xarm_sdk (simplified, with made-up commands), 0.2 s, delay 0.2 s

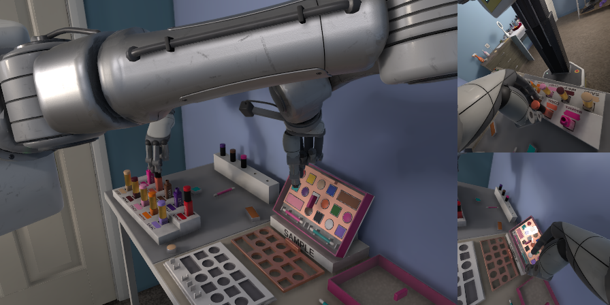R 524 -259 250, 0 0 -100, 92 39 -1, 14, tips 15 30 134, 17 72 136, 7 47 80, -11 43 71. L 527 235 118, 0 1 -100, 75 67 0, 25, tips 15 -30 134, 26 -71 135, 7 -71 135, -11 -43 71. Camera -79 -683 614, 64 66 -39, 71 -71 -3
right.set_servo_cartesian([524.3, -259.0, 250.3, -179.7, 0.0, 113.2])
right.set_gripper_position(111)
right.move_thumb(15.1, 29.5, 134.0)
right.move_index(16.5, 71.9, 135.6)
right.move_middle(7.0, 46.7, 80.1)
right.move_ring(-10.7, 43.4, 71.0)
left.set_servo_cartesian([527.0, 235.4, 118.4, 179.8, -0.5, 131.8])
left.set_gripper_position(206)
left.move_thumb(15.1, -29.9, 134.3)
left.move_index(25.8, -71.3, 135.1)
left.move_middle(6.8, -71.0, 135.4)
left.move_ring(-10.8, -43.5, 71.3)

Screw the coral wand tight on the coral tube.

right.set_servo_cartesian([523.9, -258.5, 250.5, -179.7, 0.0, 113.1])
right.set_gripper_position(110)
right.move_thumb(14.6, 29.2, 134.0)
right.move_index(16.1, 71.3, 135.6)
right.move_middle(6.9, 46.6, 79.7)
right.move_ring(-10.7, 43.5, 70.7)
left.set_servo_cartesian([526.8, 236.2, 118.5, 179.9, 0.2, 166.8])
left.set_gripper_position(211)
left.move_thumb(15.1, -29.8, 134.3)
left.move_middle(6.8, -70.9, 135.4)
left.move_ring(-10.8, -43.6, 71.1)
